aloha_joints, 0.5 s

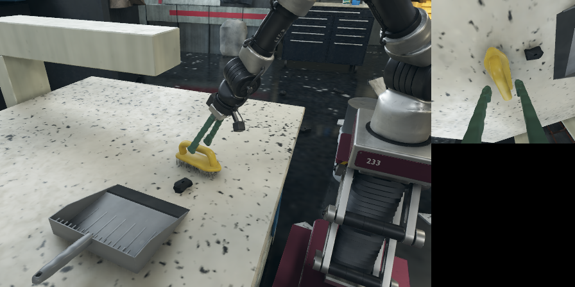R joints 39 43 -27 116 162 -2 -113, 254 -522 870, -7 -48 -88, 97 -24 5, 56. Torso joints 191. Camera 952 -159 1309, -80 -36 -48, -42 91 2
[0.683, 0.746, -0.465, 2.024, 2.824, -0.035, -1.969, 0.58, 0.191]

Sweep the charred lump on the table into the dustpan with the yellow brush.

[0.711, 0.792, -0.452, 1.991, 2.759, -0.014, -2.013, 0.59, 0.191]
